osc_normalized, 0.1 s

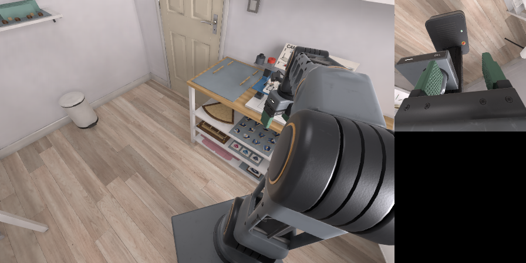R 315 -200 347, 0 1 -100, 0 -100 -1, 69. Base. Head -15 50. Camera 14 146 738, 62 -17 -77, -26 -97 0

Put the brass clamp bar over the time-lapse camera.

[0.000, 0.000, 0.000, 0.000, 0.000, 0.000, -0.46, -0.079, 0.000, 0.003, 0.000, 0.000]
